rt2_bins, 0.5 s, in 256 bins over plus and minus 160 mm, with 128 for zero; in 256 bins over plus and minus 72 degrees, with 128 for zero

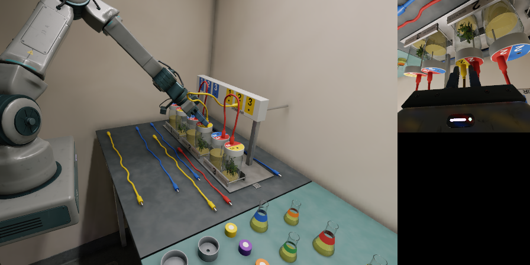R 635 91 162, 66 -22 -72, 31 95 -1, 21. Base. Camera 231 -598 495, 44 79 -43, 89 -46 6

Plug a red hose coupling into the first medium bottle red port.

0 102 138 134 136 130 122 206 128 128 128
